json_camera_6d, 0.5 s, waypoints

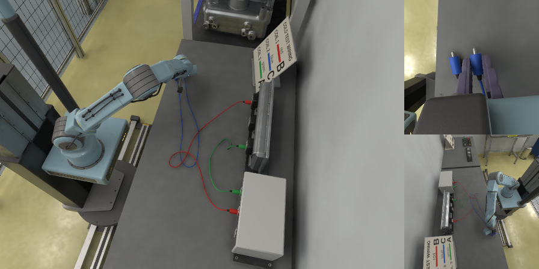R -104 -311 1378, -7 -6 100, 99 -11 7, 15. Base. Camera 1061, 0 -51 -86
{"arm": {"position": [-0.104, -0.311, 1.378], "rotation": [-0.110, -0.992, -0.063, 0.991, -0.114, 0.068], "gripper": 0.015}, "base": [0.000, 0.000, 0.000]}

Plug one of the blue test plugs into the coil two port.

{"arm": {"position": [-0.072, -0.320, 1.285], "rotation": [0.143, -0.988, -0.063, 0.985, 0.149, -0.087], "gripper": 0.000}, "base": [0.000, -0.001, 0.000]}
